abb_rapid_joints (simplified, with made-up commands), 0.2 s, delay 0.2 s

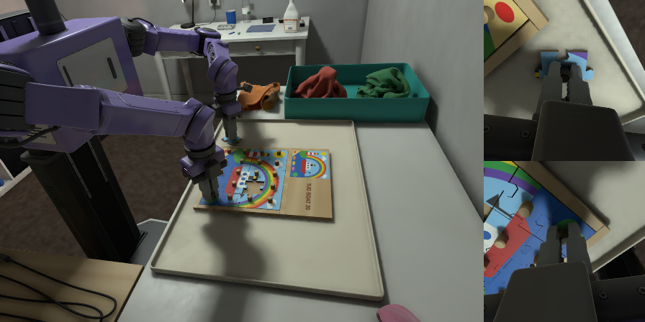R joints 113 30 52 109 -59 -70 120, 450 -110 29, 0 0 -100, -53 -85 0, 11. L joints 62 55 105 123 -71 -111 -32, 406 177 27, 0 0 -100, -74 68 0, 11. Torso joints 663. Base. Camera 740 -616 534, -29 76 -58, 95 29 -10
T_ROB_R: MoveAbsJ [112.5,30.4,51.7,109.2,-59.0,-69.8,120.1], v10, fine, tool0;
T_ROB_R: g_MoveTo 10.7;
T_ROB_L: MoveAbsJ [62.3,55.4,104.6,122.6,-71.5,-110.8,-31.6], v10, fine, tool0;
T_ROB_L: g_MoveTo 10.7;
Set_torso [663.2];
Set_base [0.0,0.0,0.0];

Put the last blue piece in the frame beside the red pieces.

T_ROB_R: MoveAbsJ [113.9,31.0,52.1,109.9,-57.6,-70.9,120.2], v40, fine, tool0;
T_ROB_R: g_MoveTo 29.7;
T_ROB_L: MoveAbsJ [66.6,54.2,105.4,122.7,-65.1,-115.2,-24.1], v150, fine, tool0;
T_ROB_L: g_MoveTo 6.0;
